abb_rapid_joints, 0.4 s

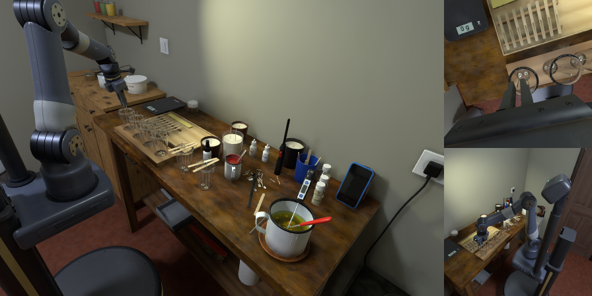R joints -41 21 94 -9 56 46, 401 262 149, 20 0 -98, -1 -100 0, 12. Torso joints 532. Base. Camera -57 -816 618, 61 58 -54, 71 -70 4
MoveAbsJ [-41.3,21.1,94.0,-8.9,56.4,46.0], vmax, fine, tool0;
g_MoveTo 12.5;
Set_torso [531.7];
Set_base [0.0,0.0,0.0];

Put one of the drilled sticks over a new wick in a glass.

MoveAbsJ [-41.2,20.6,93.2,-8.8,57.6,45.6], vmax, fine, tool0;
